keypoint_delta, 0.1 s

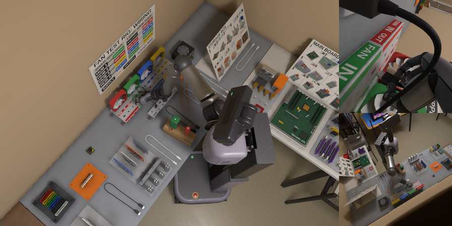R -125 1580 713, -67 54 50, -62 -5 -78, 3, tips 16 31 90, 15 55 92, 6 38 53, -8 36 47. Base. Camera 2443, 4 93 36, 100 -5 0

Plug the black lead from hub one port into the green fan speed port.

R500502500496500496502500503t505529472i508467471m500500500r500500500 B500500500
